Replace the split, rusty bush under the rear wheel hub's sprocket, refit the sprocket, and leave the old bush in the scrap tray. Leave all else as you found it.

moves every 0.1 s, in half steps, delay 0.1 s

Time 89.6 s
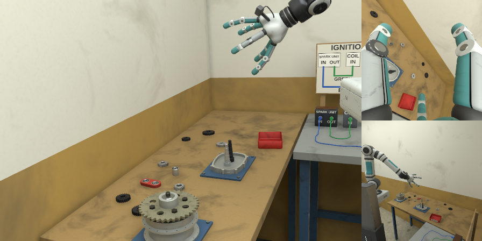C516 R551524547423551538544500590159t500410647i585472647m553573647r447573647l415472647e622427449

hold
Ri502499499l498499499
Ri510497495l490497495
Ri519494489l481494489
Ri518494489l482494489
Ri516495489l484495489
Ri512496491l488496491
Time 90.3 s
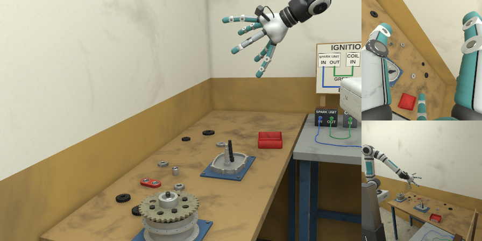C516 R551524547423551538544500590159t500410647i603467637m553573647r447573647l397467637e622427449

Ri507498494l493498494
Ri504499496l496499496
hold
R489504495497496498500t500504500m498497500r502497500
R474512485492492497500t500507500m496494500r504494500
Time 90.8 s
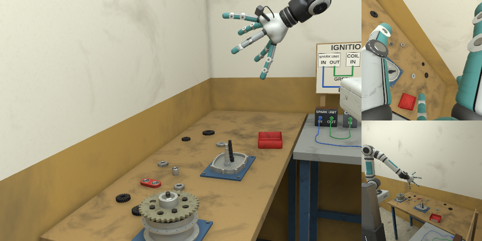C516 R550524547423552536543500590159t500411647i612464629m552572647r448572647l388464629e621427449

R454522475487486494500t500510500m494492500r506492500
R436530463482480491500t500510500m494492500r506492500
R425536454477476488500t500509500m494491500r506491500
R423540445477476485500t500507500m494491500r506491500
R425542439479476481500t500505500m494491500r506491500
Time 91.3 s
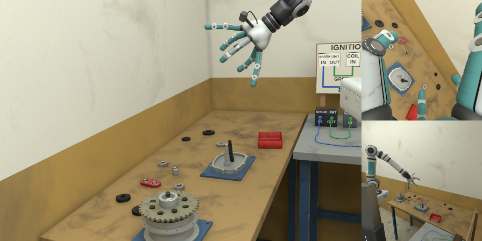C516 R535532537423562516529511595134t500425647i612464629m544560647r456560647l388464629e618427456

R429542437480476480500t500505500m493491500r507491500
R433540435481476478500t500506500m493491500r507491500
R435540431482476476500t500507500m493491500r507491500
R440542427486478474500t500508500m493491500r507491500
R441544426489478474500t500508500m493491500r507491500
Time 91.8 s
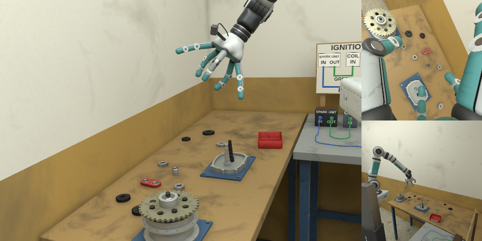C516 R517544519437577488512524596106t500434647i612464629m534547647r466547647l388464629e608430466

R445544424493480474500t500509500m497496500r503496500
R447546420500482478500t500508500m497496500r503496500
R451546418505484484500t500508500m498497500r502497500
R455550416511486490500t500509500
R458552418514488493500t500505500
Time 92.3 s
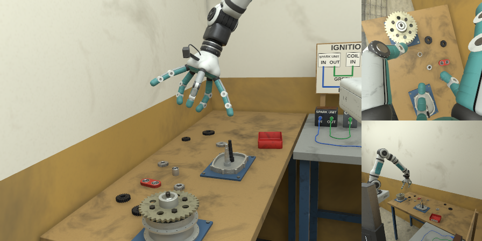C516 R502557498457588479500524597086t500447647i612464629m529540647r471540647l388464629e593434468

R461556420515488491500t500502500
R462562423516488486500t500504499i500500501m497496499r503496499l500500501
R462566426516488479500t500502500m500499500r500499500
R463568428515488474500t500502500
R466570431514488471500m501501500r499501500
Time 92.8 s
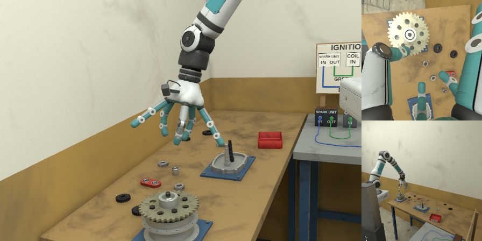C516 R490576475476596489490509599078t500453647i613463629m527537647r473537647l387463629e573442462

R470570435512488470500
R473566442512490470500
R478556453512492477500
R483544463510494488500i500500499l500500499
R493526478506496494500
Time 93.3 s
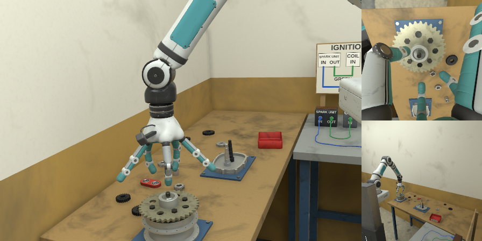C516 R484592461498600498483501599078t500453647i612464630m528538647r472538647l388464630e557455456

R500510493
hold
R503498502i500500501l500500501
hold
Ri500500501l500500501
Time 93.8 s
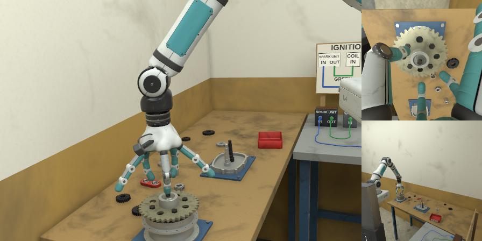C516 R483595459500600500482500598078t500453647i613463629m528538647r472538647l387463629e554458453

hold
R503496502
Ri501500499l499500499
hold
hold
R505516503t500503500m499498500r501498500
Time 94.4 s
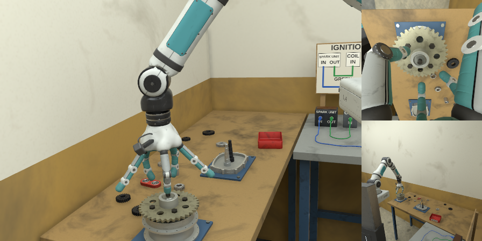C516 R483594459500600500482500598078t500453647i612464631m528538647r472538647l388464631e554458454

R509534504t500506500m496496500r504496500
R509542504t500509500m494493500r506493500
R506536502t500510500m493491500r507491500
R506528502t500511500m493490500r507490500
R503518502t500511500m493490500r507490500
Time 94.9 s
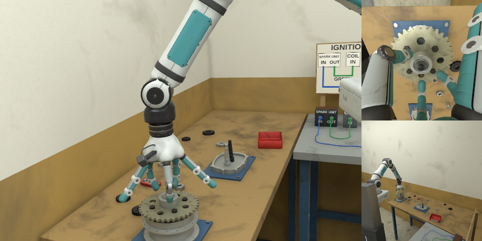C516 R485603460500600500482500598059t500463647i611464631m522530647r478530647l389464631e550463454

R503510502t500512500m493490500r507490500
R503506502t500500499m493490500r507490500
Rt500508496i501499499m496495497r504495497l499499499
Rt500522488i498500501m490486490r510486490l502500501
Rt500534480i496501504m484479483r515478483l504501504
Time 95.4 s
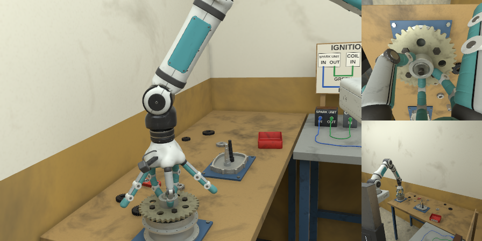C516 R485605460500600500482500598045t500468647i611464631m518523648r483524648l389464631e550464454

Rt500535479i494502505m482477483r516476483l506502505
Rt500533480i494502505l506502505
Ri494502505l506502505
Ri494502505l506502505
Ri494502504l506502504
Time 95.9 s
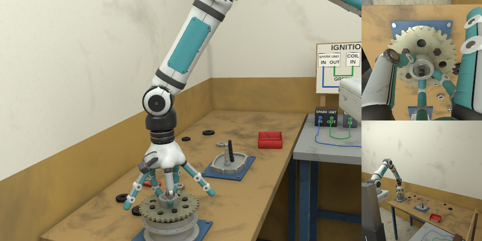C516 R485606460500600500482500598043t500470646i604466637m517523646r484524646l396466637e550464454

hold
hold
R503480502i496501502r515475484l504501502
R503462502i495502503l505502503
R502440501
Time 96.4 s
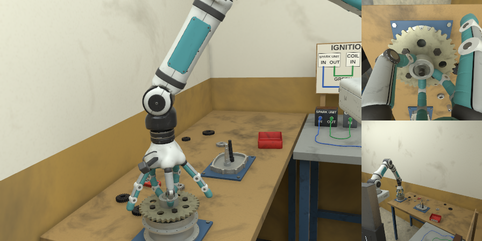C516 R485605460500600500482500598043t500470646i598468641m517523646r484524646l402468641e550464454

R504428505i495502502r515475483l505502502
R515422514
R528436530
R547468552i498501501m484476484l502501501
R562500569
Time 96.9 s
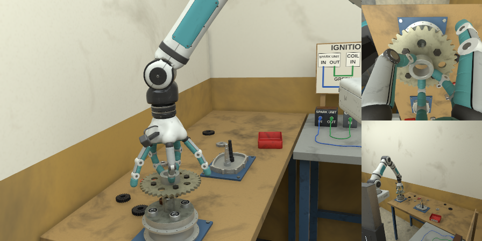C516 R488590462500600500482500598043t500470646i591471644m516524646r483524646l409471644e559453455

R570522576
R568532575
R566544571
R563550567
R560558563
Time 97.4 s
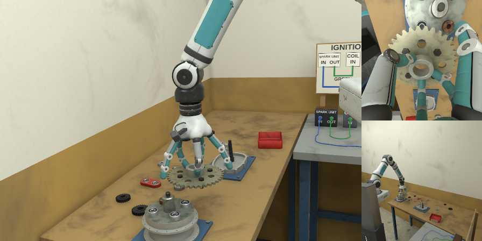C516 R505597481500600500482500598043t500470646i589471645m516524646r483524646l411471645e563451465

R554564556
R545570544
R531568532
R517552518
R507534504
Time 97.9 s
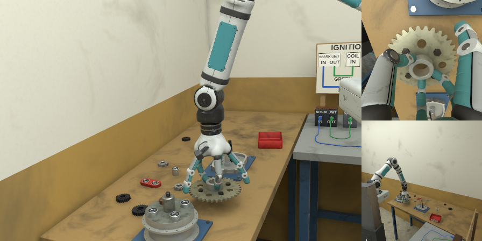C516 R518618495500600500482500598043t500470646i589471645m516524646r483524646l411471645e557463478

R503514499
hold
hold
hold
hold
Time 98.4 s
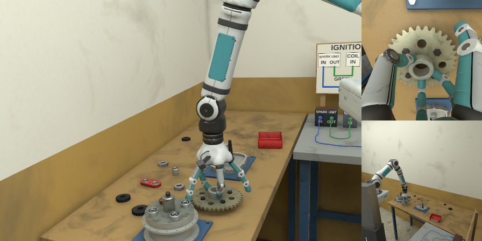C516 R518621496500600500482500598043t500470646i589471645m516524646r483524646l411471645e555465479

hold
R501494498
hold
hold
R503492499
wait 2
R501504498t500517492m492487493r509486493
R501508498t500501500m500499500r500499500
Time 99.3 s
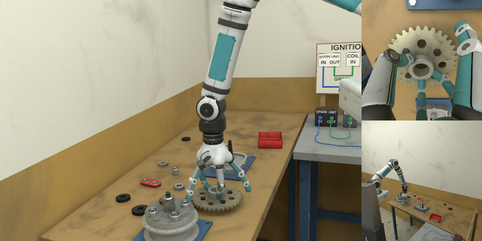C516 R518622495500600500482500598043t500470646i589471645m516524646r483524647l411471645e555466478

R502504501t500499500m500501500r500501500
Rm500501500
Rt500500499m500500499r500500499
Rt500500499m501501499r499501499
Rt500497500m502503500r497503500
R503494499t500497500m503503500
R503478499m502502500
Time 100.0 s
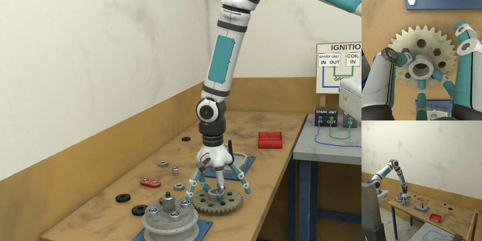C516 R518623495500600500482500598051t500466646i589471645m519527646r480527646l411471645e555466479

R499458497499502502500i511496494m502502500r499502500l489496494
R487446487502510508500i513495492l487495492
R470444476505520515500i513496492l485495490
R459450468506526520500i512496491l488496491
R454460465505528522500i509497493l491497493
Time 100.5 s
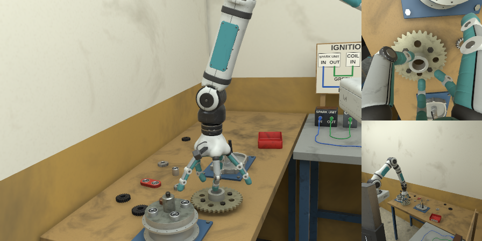C516 R513611492492600503492497600056t500464646i602467638m521529646r479529647l397467637e560456472

R452468464500530522500i508497494
R450470463499532521500l496499497
R449472462495534516500i504499497l497499498
R445474460491534506500l497499498
R442478460489534495500
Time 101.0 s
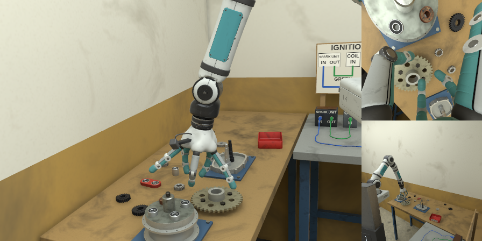C516 R499603482478597506523499597056t500464646i612464630m521529646r479529647l388464630e561453464

R442480460487532487500
R443484463487528480500
R448488466489522476500
R458496473493516478500
R471504479496512483500
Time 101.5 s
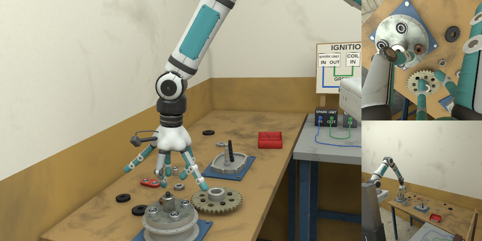C516 R485599473492600501546502589056t500464646i613464629m521529646r479529647l387463629e555459460

R486504489
hold
hold
hold
hold
